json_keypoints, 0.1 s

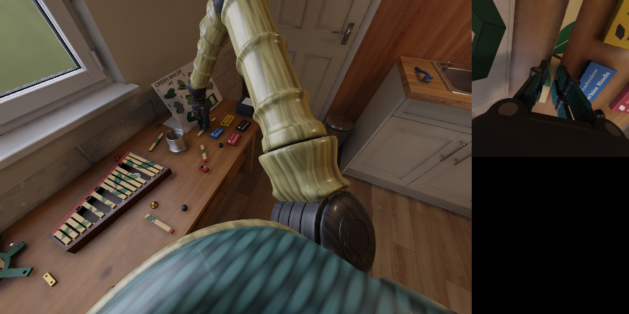R 786 -489 760, -1 0 -100, -95 -30 1, 18. Base. Head -46 49. Camera 105 -57 1394, 46 -47 -76, -72 -70 0
{"arm": {"points": [786.7, -489.5, 880.3, 803.8, -483.3, 760.1, 767.5, -494.8, 760.4]}, "base": [0.0, 0.0, 0.000], "head": [-0.798, 0.859]}

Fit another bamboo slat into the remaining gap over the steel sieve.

{"arm": {"points": [786.7, -489.8, 877.7, 804.0, -483.7, 757.6, 767.7, -495.2, 757.8]}}
